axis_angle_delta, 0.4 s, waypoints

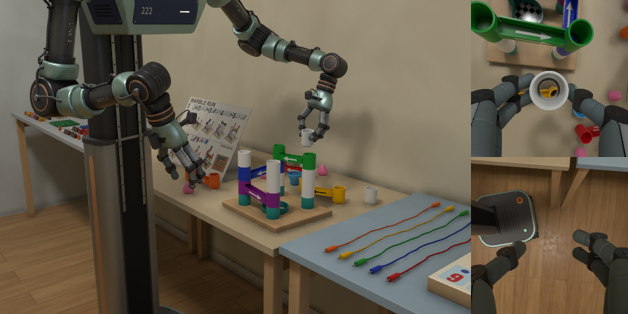R 334 -175 235, 6 35 -94, 99 -12 1, 55, tips 0 -37 146, 12 35 147, -12 36 146. L 317 429 223, -19 -32 -93, -96 25 11, 32, tips 0 25 145, 12 -24 146, -12 -24 147. Base. Camera 1064 -935 566, -59 77 -26, 79 61 -1

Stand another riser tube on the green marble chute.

right gripper: 5.6; thumb: 0.0 -0.1 0.0; index: 0.0 0.0 0.0; middle: 0.0 0.1 0.0
left position: -3.0 -3.2 4.3; rotation: -0.36 -0.03 -0.93 31.1; gripper: 1.7; thumb: 0.0 -1.2 -0.4; index: 0.0 0.9 -0.2; middle: 0.0 1.0 -0.2
base: 0.0 0.0 0.0
